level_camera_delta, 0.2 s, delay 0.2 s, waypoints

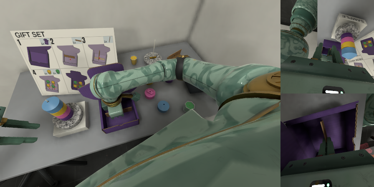R -98 476 202, 0 100 3, 28 3 -96, 3. L -319 344 79, 49 86 14, -27 -1 96, 30. Base. Camera 518, 0 85 53, 100 0 0

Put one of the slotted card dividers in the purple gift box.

R501505499500500500497 L499501500 B500500500
